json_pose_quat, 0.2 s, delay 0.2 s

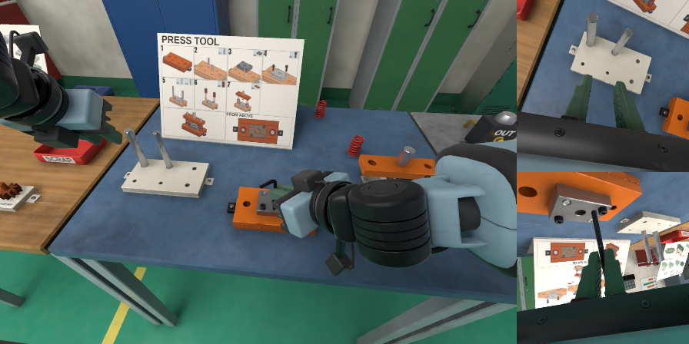R 467 4 129, 60 54 -59, -67 74 0, 6. L 493 323 206, 54 8 -84, 15 -99 0, 28. Base. Head 7 46. Camera 196 10 457, 69 8 -72, 12 -99 0
{"right": {"position": [0.467, 0.004, 0.129], "rotation": [0.423, -0.321, 0.832, 0.160], "gripper": 0.006}, "left": {"position": [0.493, 0.323, 0.206], "rotation": [0.020, -0.955, -0.074, -0.286], "gripper": 0.028}, "base": [0.000, 0.000, 0.000], "head": [0.120, 0.798]}

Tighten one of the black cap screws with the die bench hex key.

{"right": {"position": [0.473, 0.023, 0.126], "rotation": [0.430, -0.341, 0.824, 0.144], "gripper": 0.000}, "head": [0.118, 0.797]}
